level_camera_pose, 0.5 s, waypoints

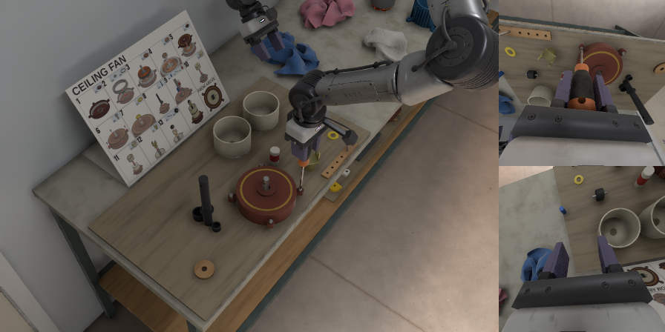R 61 926 1171, 48 75 -46, -68 0 -73, 50. L 128 902 786, 1 100 0, -68 0 -73, 33. Base. Camera 1105, 0 78 63, 100 0 0
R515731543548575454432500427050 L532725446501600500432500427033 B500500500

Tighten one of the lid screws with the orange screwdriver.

L532726447500600499402500520000
